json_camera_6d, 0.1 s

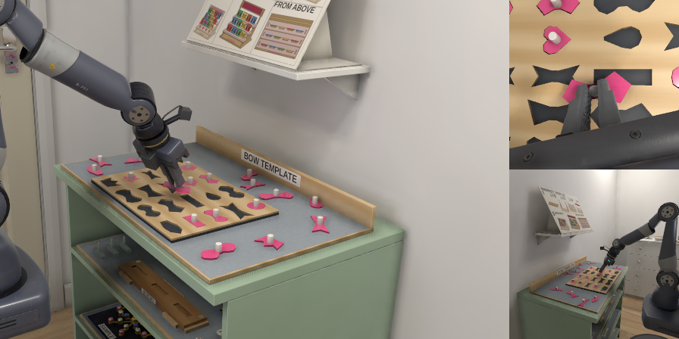R -176 22 1400, 26 69 68, 80 25 -55, 11. Base. Camera 568, 5 -94 -34
{"arm": {"position": [-0.176, 0.022, 1.400], "rotation": [0.543, -0.686, 0.485, 0.799, 0.245, -0.549], "gripper": 0.011}, "base": [0.000, 0.000, 0.000]}

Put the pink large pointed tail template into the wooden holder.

{"arm": {"position": [-0.181, 0.038, 1.371], "rotation": [0.625, -0.652, 0.429, 0.721, 0.271, -0.638], "gripper": 0.007}, "base": [0.000, 0.000, 0.000]}
